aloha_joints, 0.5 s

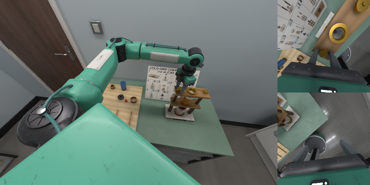R joints 110 64 -96 118 -77 96 -125, 487 -312 1148, 0 0 -100, 0 -100 0, 110. L joints 90 30 -90 96 90 -90 31, 598 101 1038, 0 -1 -100, -57 -82 1, 38. Torso joints 688. Base. Head 38 49. Camera 117 47 1476, 51 41 -76, 62 -78 0
[1.572, 0.527, -1.571, 1.680, 1.575, -1.562, 0.548, 0.35, 1.915, 1.113, -1.670, 2.062, -1.339, 1.682, -2.187, 1.00, 0.688, 0.000, 0.000, 0.000, 0.668, 0.854]

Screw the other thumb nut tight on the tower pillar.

[1.571, 0.529, -1.572, 1.688, 1.570, -1.559, 1.666, 0.35, 1.914, 1.114, -1.671, 2.062, -1.340, 1.681, -2.187, 1.00, 0.689, 0.000, 0.000, 0.000, 0.668, 0.854]
